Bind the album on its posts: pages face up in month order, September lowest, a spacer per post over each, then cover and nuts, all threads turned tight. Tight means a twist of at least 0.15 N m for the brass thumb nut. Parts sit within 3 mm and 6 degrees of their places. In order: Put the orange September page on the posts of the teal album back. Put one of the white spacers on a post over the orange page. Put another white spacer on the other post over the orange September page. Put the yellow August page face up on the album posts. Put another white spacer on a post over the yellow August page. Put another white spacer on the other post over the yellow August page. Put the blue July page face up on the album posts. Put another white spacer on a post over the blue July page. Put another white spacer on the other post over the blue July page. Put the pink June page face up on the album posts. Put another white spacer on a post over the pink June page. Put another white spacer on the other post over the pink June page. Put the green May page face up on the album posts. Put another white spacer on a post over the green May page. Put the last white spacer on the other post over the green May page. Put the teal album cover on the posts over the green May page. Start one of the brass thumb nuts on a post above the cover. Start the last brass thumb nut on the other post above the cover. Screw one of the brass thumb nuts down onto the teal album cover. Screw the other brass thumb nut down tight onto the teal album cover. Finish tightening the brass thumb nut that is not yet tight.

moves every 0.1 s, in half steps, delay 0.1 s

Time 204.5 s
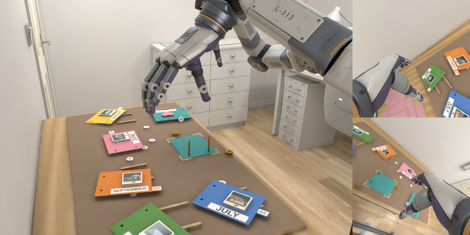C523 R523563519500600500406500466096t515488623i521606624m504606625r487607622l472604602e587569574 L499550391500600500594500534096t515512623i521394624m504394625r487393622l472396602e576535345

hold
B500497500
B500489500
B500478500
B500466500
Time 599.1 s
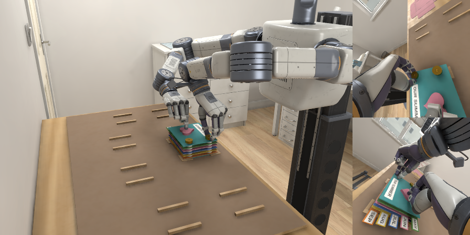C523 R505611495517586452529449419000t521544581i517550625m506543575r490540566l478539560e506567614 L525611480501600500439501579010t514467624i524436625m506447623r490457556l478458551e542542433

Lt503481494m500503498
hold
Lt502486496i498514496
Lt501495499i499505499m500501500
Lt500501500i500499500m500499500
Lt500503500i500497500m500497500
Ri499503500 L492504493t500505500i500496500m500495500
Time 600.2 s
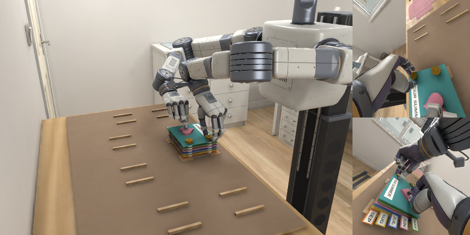C523 R504611495517586452529449419000t521544581i517550625m506543575r490540566l478539560e506567614 L524612480501600500440501580030t513473624i524428626m506429625r490459560l478460555e542542432

Lt503508501m500502500r500500504l500500503
Lr500500502l500500502
Lr500500502
Lr500500502
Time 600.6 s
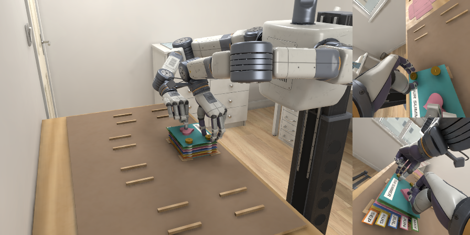C523 R504611495517586452529449419000t521544581i517550625m506543575r490540566l478539560e506567614 L524611480501600500440501580032t515477624i524431626m506431625r490460565l478461558e542542432

Ll501500501
Lt501503501
R498502501i499504500 L497500500t501506501i500498499m500498500e499488506
R498480504 L499478498499498498500e503458507
R496456508503504500500 L499452496500494500500i500498500e508446507
R493436526507510497500i500501500 L503434490500484500500t499498500e517448489
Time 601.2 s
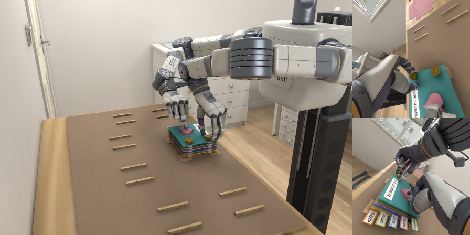C523 R504607496517586452528450418000t521544581i517550625m506543575r490540566l478539560e507564615 L523607479501600500438501578039t516483625i524429625m506429625r490459566l479460559e543535433

R489430547512516496500i500499500 L505434481500472500500t499496499e521462478
R481446572518524493500i500499500 L508452468498456501500t499496499e523472471
R474470590522530493500 L508476463498444501500t500497500e529468466
R471486598525534493500 L509490460500438500500e531474462
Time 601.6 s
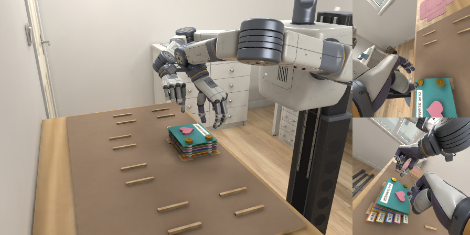C523 R501596508514590459515457411000t521544581i517548625m506543575r490540566l478539560e514552627 L525597474501600499421501561035t515479624i524428626m506429625r490459566l479460559e548528427

R472492602525534493500 L510494458500436500500t500499500e535486454
R472494602523534494500 L513498456500434500500e537500447
R470496601525536496500 L512500454500434500500e540506445
R471496598526536497500 L511500456500436500500e543506445
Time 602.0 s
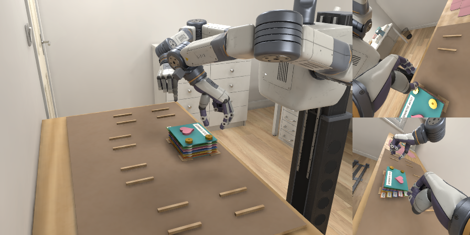C523 R494595533509596474486475404000t521544581i517548625m506543575r490540566l478539560e528548641 L527596464500600499401501512034t515478624i524428626m506429625r490459566l479460559e556526416

R470496601524536498500 L509498457500436500500
R470494603523538500500 L511498456500434500500
R470494601522538503500 L512500457500434500500
R472494594521536504500 L512500457500436500500
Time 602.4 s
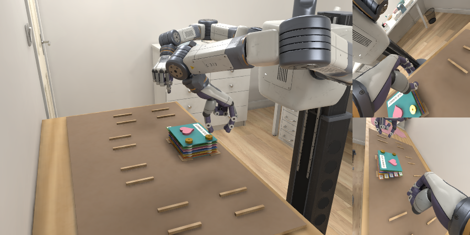C523 R488594552505599486463489408000t521544581i517548625m506543575r490540566l478539560e541550649 L529596456501600500404500470034t515478624i524428626m506429625r490459566l479460559e567529404

R475496587521532504500 L511498456500436500500
R479498570515526503500 L511498456500436500500e571506454
R486498547511518504500 L512498457500436500500e574500458
R493498523507508502500 L512498457498436501500e577504462
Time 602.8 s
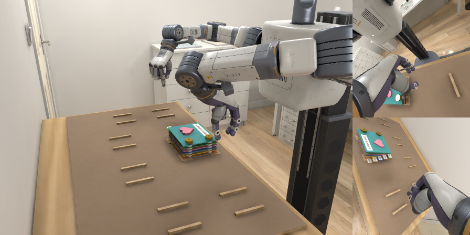C523 R483593570500600498442499418000t521544581i517548625m506543575r490540566l478539560e549553653 L532595446501600500433500426034t515478624i524428626m506429625r490459566l479460559e582530394

L511498456500434500500e581512463
L511498456500436500500e584528464
R499500498 L511498456500434500500
L511498456498434501500
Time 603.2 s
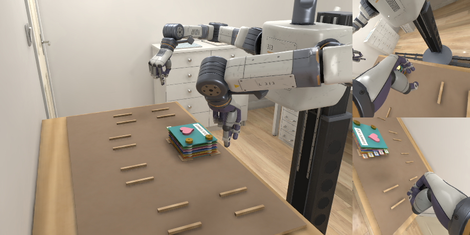C523 R482593571500600500442500419000t521544581i517548625m506543575r490540566l478539560e549553653 L534595438501600500470500405034t515478624i524428626m506429625r490459566l479460559e599535387

L512498457498436501500
L512498457500436500500
L512498457500434500500e585518491
L512498457500434500500e582518496
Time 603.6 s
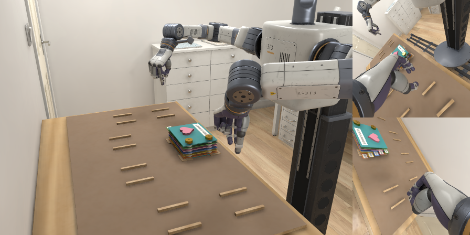C523 R482593571500600500442500419000t521544581i517548625m506543575r490540566l478539560e549553653 L537594427501600500523500403034t515478624i524429626m506429625r490459566l479460559e617539384

L512498457498434501500
L512498457498436501500
L511498456500436500500
L511498456500434500500
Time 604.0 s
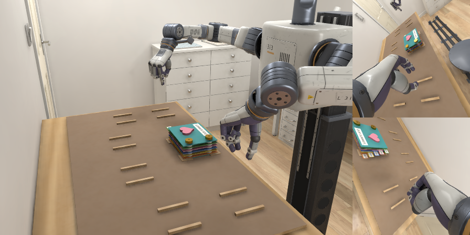C523 R483593571500600500442500419000t521544581i517548625m506543575r490540566l478539560e549553653 L539594418500600500565500424034t515478624i524429626m506429625r490459566l479460559e632545384

L512498457500434500500
L512498460500436500500
L510498461500442500500
L506498469500454500500
